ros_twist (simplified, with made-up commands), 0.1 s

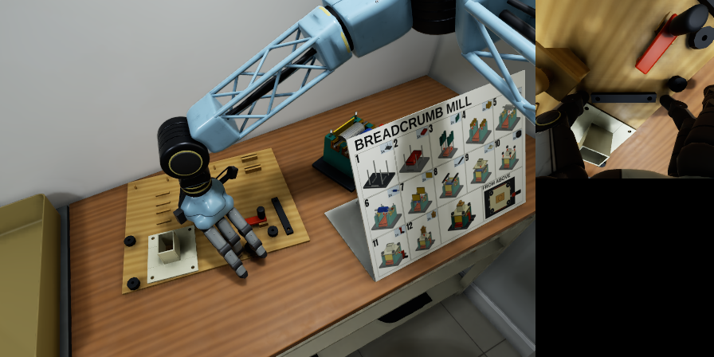R 648 289 30, 0 0 -100, -94 -35 0, 124, tips 0 -74 176, 30 124 157, 0 73 178, -30 124 157. Base. Camera 220 311 653, 62 -25 -74, -45 -89 -8

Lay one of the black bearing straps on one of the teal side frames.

twist: {linear: {x: 0.000, y: 0.000, z: 0.000}, angular: {x: 0.00, y: 0.00, z: 0.00}}
gripper: {position: 0.120}
thumb: {thumb_x: 0.000, thumb_y: 0.033, thumb_z: 0.000}
index: {index_x: 0.000, index_y: 0.000, index_z: 0.000}
middle: {middle_x: 0.000, middle_y: -0.043, middle_z: 0.010}
ring: {ring_x: 0.000, ring_y: 0.000, ring_z: 0.000}
cmd_vel: {linear: {x: 0.000, y: 0.000}, angular: {z: 0.00}}
